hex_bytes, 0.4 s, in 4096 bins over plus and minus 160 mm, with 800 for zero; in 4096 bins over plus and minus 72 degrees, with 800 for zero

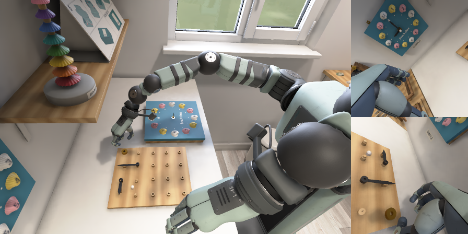R -165 605 502, 2 100 -4, -68 -2 -73, 20, tips 14 17 90, 14 63 92, 5 36 62, -8 34 55. L 65 338 123, 0 100 0, 98 0 19, 81, tips 13 10 103, 18 -89 104, 3 -89 105, -11 -90 102. Base. Camera 672, 4 67 74, 100 -7 0

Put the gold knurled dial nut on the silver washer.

7EF84D96181E7D179ABF68008008008008008008008008008008008008008037FE800800800000800800800800800800800800800800800800800800800
